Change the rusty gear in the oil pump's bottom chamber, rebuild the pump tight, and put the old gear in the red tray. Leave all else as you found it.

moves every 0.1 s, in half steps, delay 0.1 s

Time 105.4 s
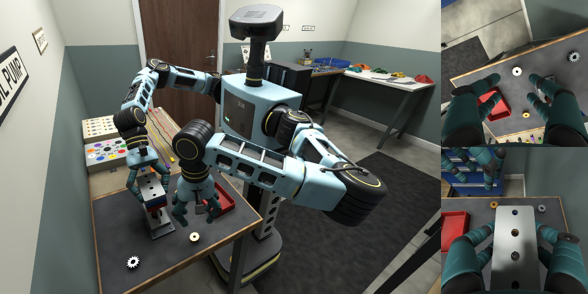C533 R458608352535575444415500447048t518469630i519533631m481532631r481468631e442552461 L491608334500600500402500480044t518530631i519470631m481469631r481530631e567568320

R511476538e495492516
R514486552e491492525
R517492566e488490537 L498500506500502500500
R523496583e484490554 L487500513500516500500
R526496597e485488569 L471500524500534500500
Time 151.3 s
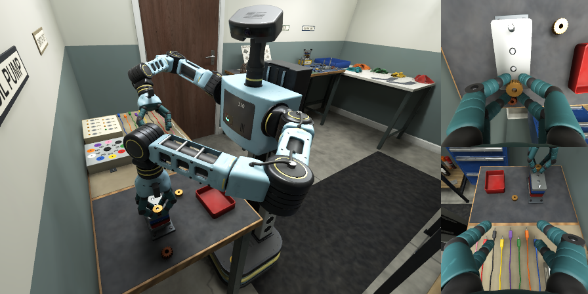C533 R444594419535575444415500447071t519456630i519543631m481543631r481456631e446555526 L462617344500600500567500574014t518515631i519485631m481484631r481517632e538569325

L504502500500340500500r500499500
L503502502500338500500i500501500
L503500502500338500500
L503500502500338500500m500501500
L503500502500340500500e484498506
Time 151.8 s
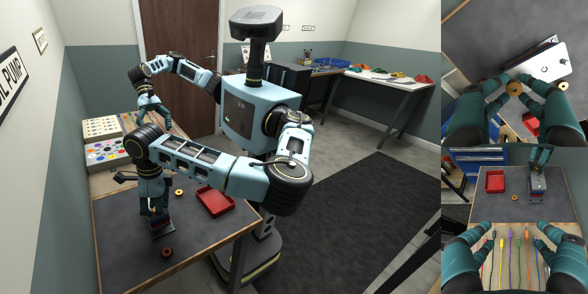C533 R444594419535575444415500447071t519456630i519543631m481543631r481456631e446555526 L462617344500600500474500597013t519515631i519485631m481485631r481515631e538569325

L504502500500340500500
L504502500498340499500
L504502500498338499500
L503500502498338499500
L502500501499338502500
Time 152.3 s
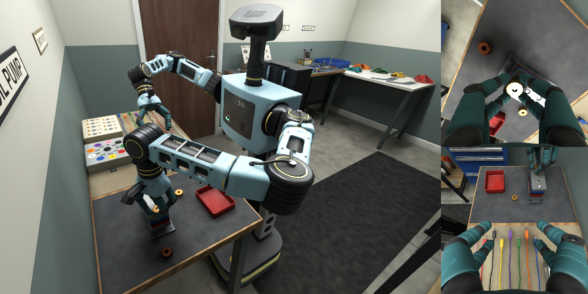C533 R444594419535575444415500447071t519456630i519543631m481543631r481456631e446554526 L462617344500600500402500521013t519515631i519485631m481485631r481515631e538569325

L502500501499340502500
L503502502500340500500e487496506
L503502502500340500500
L503500502500338500500
L503502502500338500500
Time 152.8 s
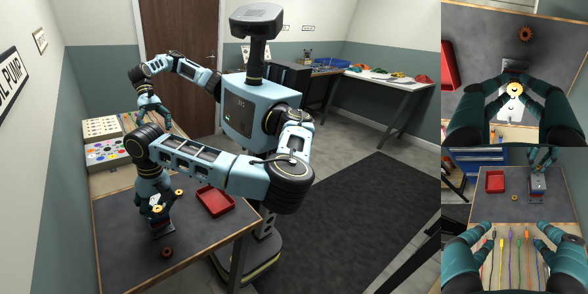C533 R444594419535575444415500447071t519456630i519543631m481543631r481456631e446554526 L462617344500600500447500415013t519515631i519485631m481485631r481515631e538568325

L503500502500338500500
L504502500500340500500
L504500500500340500500
L504500500500340500500
L502500501500346500500e483496508
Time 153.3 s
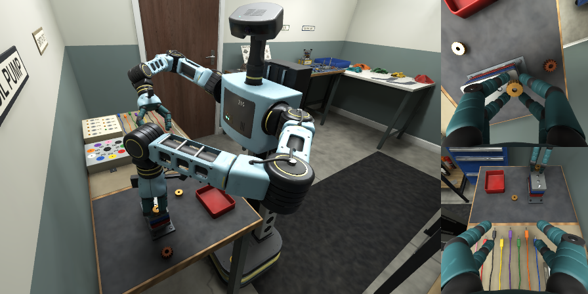C533 R444594419535575444415500447071t519456630i519543631m481543631r481456631e446554526 L462617344500600500551500414013t519515631i519485631m481485631r481515631e538568325

L502502501500388500500
L502502501499436502500
hold
hold
hold
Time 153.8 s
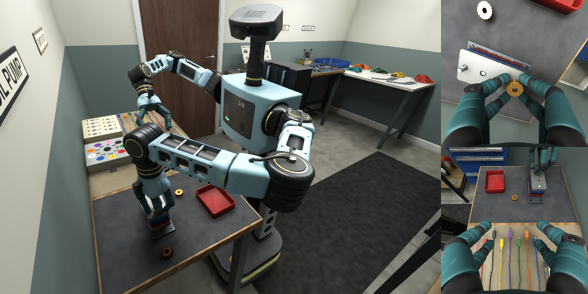C533 R444594419535575444415500447071t519456630i519543631m481543631r481456631e446554526 L462617344500600499580500440013t519515631i519485631m481485631r481515631e538567325

hold
Lt500496500i500505500m500505500r500494500
hold
Lt500496500i500505500m500505500
L504500500500502500500t500496500i500505500m500505500r500494500
L503500502500504500500t500495500i500505500m500505500r500494500
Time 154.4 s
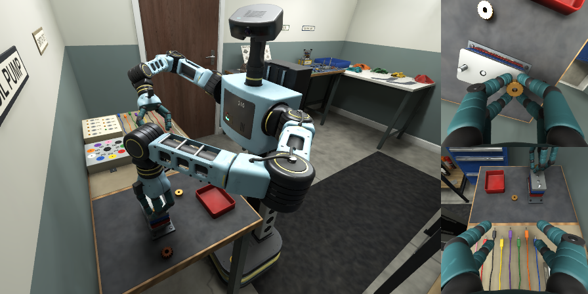C533 R444594419535575444415500447071t519456630i519543631m481543631r481456631e446554526 L462617344500600499580500440005t519511631i519490631m481490631r481510631e538567325

L503500502500516500500t500501500i500506500m500505500
L503500502500556500500t500497499i500506498m500505498r500494498
L503502502500600500500t500490496i500515493m500515493r500484492
L503502502501636498500t500484493i500523487m500522487r500476486
L504500500500652500500t500484492i500524486m500523486r500475485
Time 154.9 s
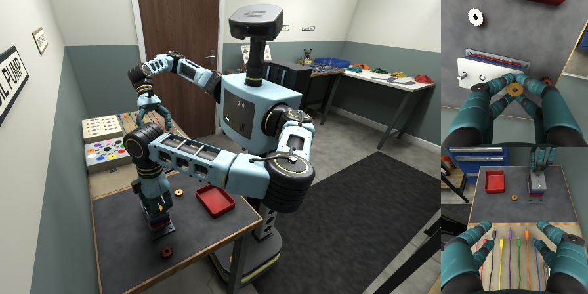C533 R444594419535575444415500447071t519456630i519543631m481543631r481456631e446554526 L462617344500600500555500417000t519507630i519494631m481494631r481506632e538567325

L503500502500658500500i500523486
L503500502500660500500
L503500502500662500500
L503500502500662500500
L503500502500662500500e484502506
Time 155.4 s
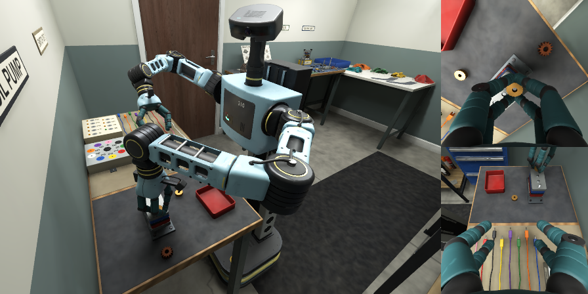C533 R444594419535575444415500447071t519456630i519543631m481543631r481456631e446554526 L462617344500600500452500412000t519505630i519495631m481495630r481505631e538569325

L503500502500662500500
L503500502500662500500
L503500502500662500500
L503500502500662500500
L503500502500662500500
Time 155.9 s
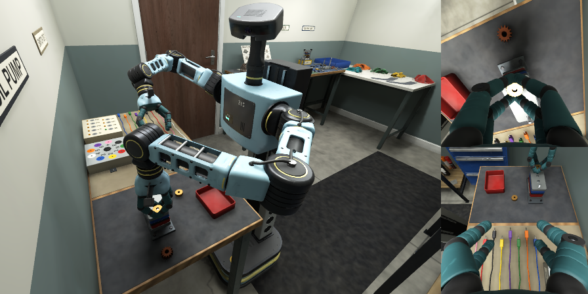C533 R444594419535575444415500447071t519456630i519543631m481543631r481456631e446554526 L462617344500600500400500504000t519505630i519495631m481495630r481505631e538569325

L503500502500660500500
L503500502500660500500
L503500502500662500500
L503500502500662500500
L503500502502662501500e487500506
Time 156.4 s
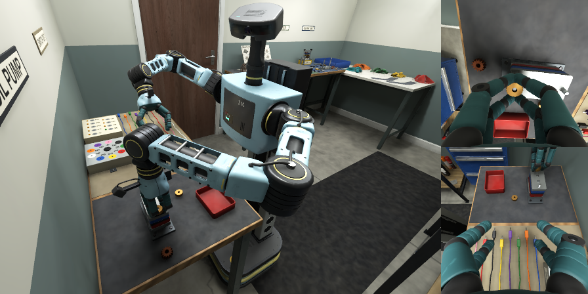C533 R444594419535575444415500447071t519456630i519543631m481543631r481456631e446554526 L462617344500600500459501591000t519505630i519495631m481495630r481505631e538569325

L503500502502662501500
L503500502500662500500
L503500502500662500500
L503500502500662500500
L503500502500660500500
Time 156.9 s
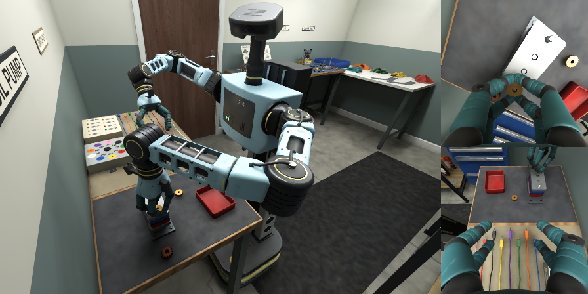C533 R444594419535575444415500447071t519456630i519543631m481543631r481456631e446554526 L462617344500600500563500578000t519505630i519495631m481495630r481505631e538569325

L503500502500660500500
L503500502500652500500
L503500502500612500500
L503500502500566500500
hold
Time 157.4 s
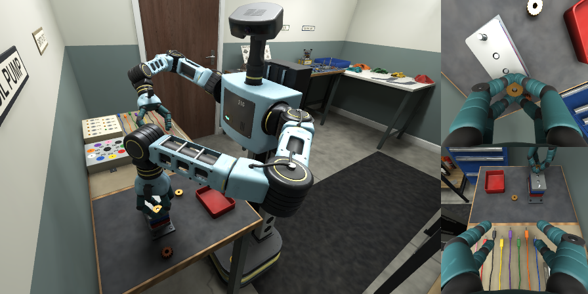C533 R444594419535575444415500447071t519456630i519543631m481543631r481456631e446554526 L462617344500600500599500488000t519505630i519495631m481495630r481505631e538570325

hold
hold
hold
L503500502500494500500m500522487
L503500502500482500500t499492496i500515491m500515492r500483490
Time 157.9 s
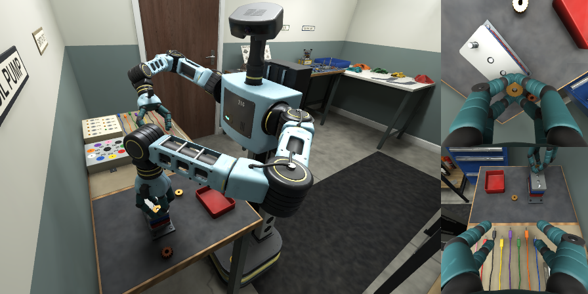C533 R444594419535575444415500447071t519456630i519543631m481543631r481456631e446554526 L462617344500600500599500484000t519505630i519495631m481495630r481505631e538570325

L503500502500440500500t499502499i500502497m500501497r500498496
L503500502500396500500t499508501i500492500m500492500r500508499e483496508
L503500502500364500500t500508501i500491501m500491501r500509500
L503498502500348500500t500507501i500490501m500492501r500509501
L503500502500342500500t500504501i500493501m500494501r500507501
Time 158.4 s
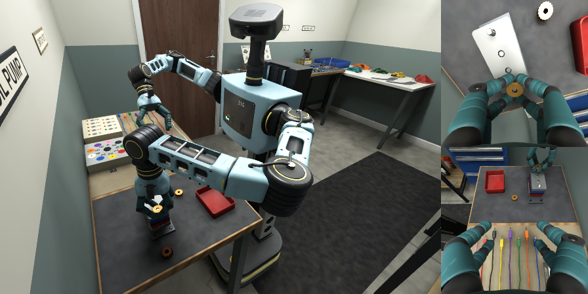C533 R444594419535575444415500447071t519456630i519543631m481543631r481456631e446554526 L462617344500600500588500548010t519513631i519487631m481487631r481513631e538569325

L504500500500340500500i500497500m500498500r500503500
L504502500499338502500t500500501i500500501r500500501
L504500500499338502500t500499500i500501500r500499500
L503502502499338502500t500499500
L503500502500340500500
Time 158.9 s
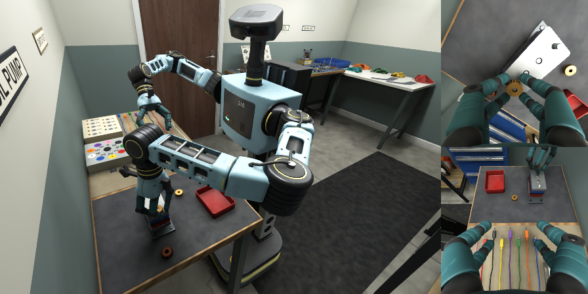C533 R444594419535575444415500447071t519456630i519543631m481543631r481456631e446554526 L462617344500600500507500600014t519515631i519485631m481485631r481515631e538569325

L503502502500340500500e487498506
L503502502500340500500
L503502502500338500500
L503500502500338500500
L504500500500338500500
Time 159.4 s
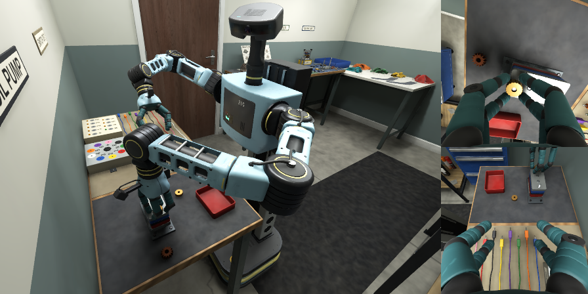C533 R444594419535575444415500447071t519456630i519543631m481543631r481456631e446554526 L462617344500600500414500551013t519514631i519485631m481485631r481515631e538569325

L504500500500340500500
L504502500500340500500e483496508
L503502502500340500500
L503500502500338500500
L502498501500338500500
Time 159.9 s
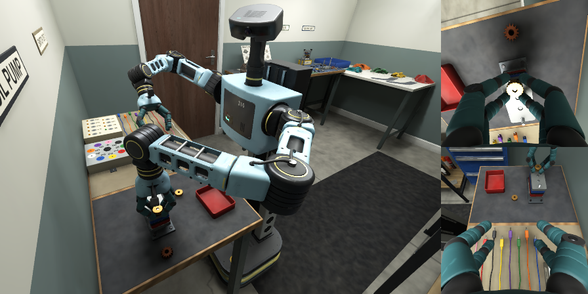C533 R444595419535575444415500447071t519456630i519543631m481543631r481456631e446555526 L462618344500600500415500447013t519514631i519485631m481485631r481515631e538568325

L503500502500338500500
L503502502500338500500
L503502502500340500500
L503502502500340500500
L503502502500340500500
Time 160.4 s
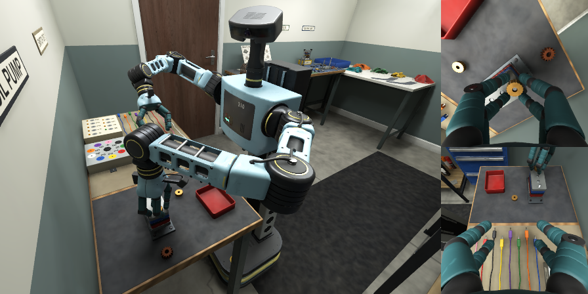C533 R444594419535575444415500447071t519456630i519543631m481543631r481456631e446555526 L462617344500600500521500402013t519514631i519485631m481485631r481515631e538568325

L504500500500346500500
L503500499500388500500
L503500499500436500500
hold
L503502502
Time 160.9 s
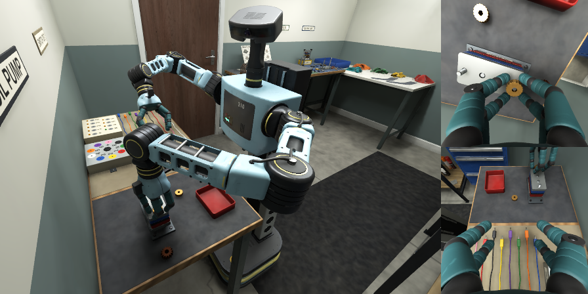C533 R444594419535575444415500447071t519456630i519543631m481543631r481456631e446555526 L462617344500600500579500438013t519514631i519485631m481485631r481515631e538568325

hold
hold
Lt500495500i500505500m500504500r500495500
hold
Lt500494500i500505500m500504500
L503500502500502500500t500494500i500505500m500504500r500495500
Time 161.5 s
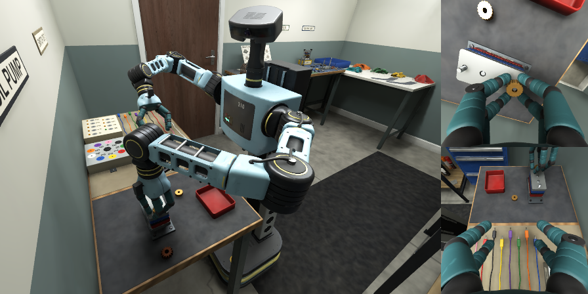C533 R444594419535575444415500447071t519456630i519543631m481543631r481456631e446555526 L462617344500600500580500440005t519510631i519489631m481488631r481511631e538568325

L503500502500504500500t500494500i500505500m500504500r500495500
L503500502500514500500i500505500m500504501r500499500
L503500502500556500500m500505500r500501499
L503502502500600500500i500504499m500505500r500501499
L503502502500636500500t500493496i500510495m500508496r500489496
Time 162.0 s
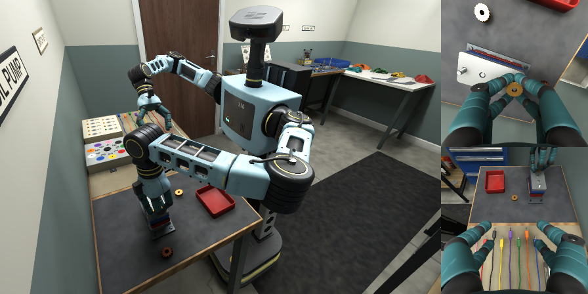C533 R444594419535575444415500447071t519456630i519543631m481543631r481456631e446555526 L462617344500600500569500428000t519506632i519492632m481492632r481510631e538568325

L504502500500652500500t500487493i500519490m500515491r500480491
L504502500500658500500t499482490i500526484m500521486r500474486
L504500500500660500500t499484491i500525485
L504500500500662500500m500520488
L504500500500662500500r500478487
